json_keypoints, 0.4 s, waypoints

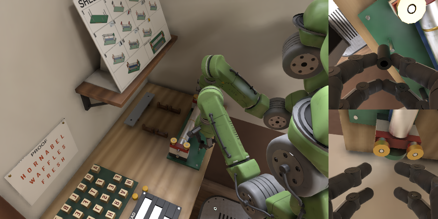R 351 -317 991, 6 -51 -86, 99 14 -1, 27, tips 19 -21 146, 18 22 147, -18 21 146, -18 -21 146. L 293 -66 939, -5 -14 -99, 81 -58 4, 11, tips 18 14 146, 18 -13 146, -18 -6 143, -18 5 143. Base. Camera 253 525 1678, 25 -66 -71, -93 -37 2
{"right": {"points": [343.6, -256.3, 1094.2, 327.7, -320.8, 991.5, 374.4, -314.0, 990.9], "thumb": [18.5, -21.4, 146.2], "index": [18.4, 21.7, 146.9], "middle": [-18.4, 21.5, 146.3], "ring": [-18.4, -21.3, 146.3]}, "left": {"points": [299.3, -49.1, 1058.0, 306.1, -75.3, 940.1, 280.7, -57.3, 938.7], "thumb": [18.5, 14.0, 146.1], "index": [18.4, -13.1, 145.6], "middle": [-18.4, -6.2, 143.5], "ring": [-18.4, 5.0, 143.3]}, "base": [0.0, 0.0, 0.000]}

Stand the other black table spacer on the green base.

{"right": {"points": [344.2, -256.5, 1093.4, 328.5, -321.0, 990.7, 375.1, -314.3, 990.1], "thumb": [18.5, -20.9, 146.2], "index": [18.4, 21.6, 147.0], "middle": [-18.4, 21.0, 146.3], "ring": [-18.4, -21.0, 146.4]}, "left": {"points": [309.3, -69.7, 1048.7, 307.6, -91.3, 930.3, 292.7, -78.0, 929.8], "thumb": [18.5, 1.3, 140.9], "index": [18.4, 4.6, 138.0], "middle": [-18.4, 4.5, 137.6], "ring": [-18.4, -5.4, 137.5]}, "base": [0.0, 0.1, 0.000]}
